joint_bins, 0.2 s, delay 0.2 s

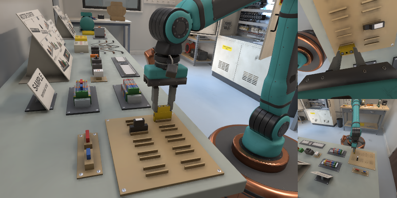R joints -3 5 106 0 69 102, 688 34 44, 0 0 -100, 99 -16 0, 37. Camera 973 490 312, -42 -80 -42, -90 44 5

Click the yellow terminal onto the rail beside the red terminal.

128 127 125 128 133 128 63
